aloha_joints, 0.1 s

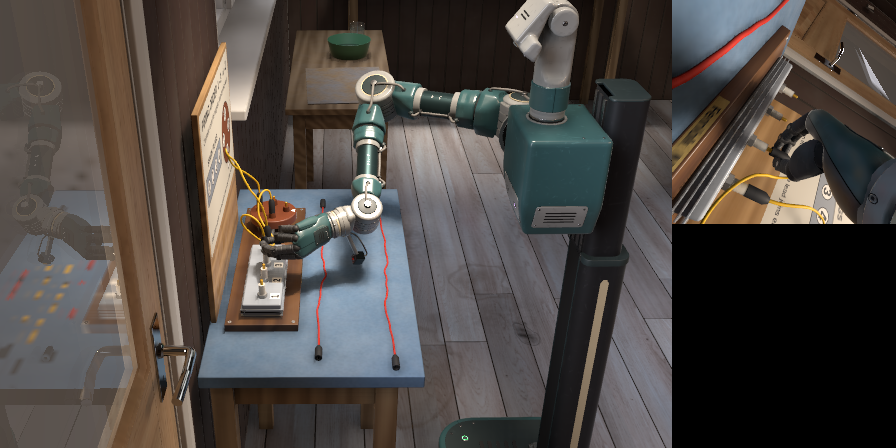R joints 92 29 -124 112 -19 -64 37, 620 6 105, 95 -26 -16, 26 96 0, 10, tips 15 32 125, 23 55 125, 7 57 125, -10 42 56, -22 42 51. Torso joints 641. Base. Camera 488 1500 1001, -1 -87 -49, -100 1 0
[1.603, 0.500, -2.159, 1.947, -0.337, -1.112, 0.637, 0.10, 0.015, 0.032, 0.125, 0.023, 0.055, 0.125, 0.007, 0.057, 0.125, -0.010, 0.042, 0.056, -0.022, 0.042, 0.051, 0.641, 0.000, 0.000, 0.000]

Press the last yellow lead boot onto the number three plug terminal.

[1.603, 0.500, -2.159, 1.946, -0.336, -1.112, 0.638, 0.00, 0.016, 0.048, 0.120, 0.022, 0.048, 0.123, 0.006, 0.049, 0.122, -0.011, 0.043, 0.056, -0.022, 0.042, 0.051, 0.641, 0.000, 0.000, 0.000]
